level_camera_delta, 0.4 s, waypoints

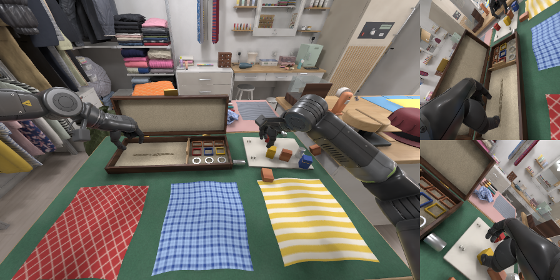R 228 358 428, 6 100 7, -8 -7 99, 34, tips 15 22 125, 24 71 126, 6 71 126, -10 41 66, -21 39 59. L -283 343 385, -10 98 14, -79 1 -61, 26, tips 15 -19 124, 15 -75 125, 6 -43 74, -10 -40 66, -21 -39 59. Base. Head -3 30. Camera 1270, 1 64 77, 100 -1 0

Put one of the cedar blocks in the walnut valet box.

R589502496495547507502t500498500i499502500m500502500r500500500l500500500 L500500500500500500499t500500500i500500500m500500500r500499500l500500500 B500500500
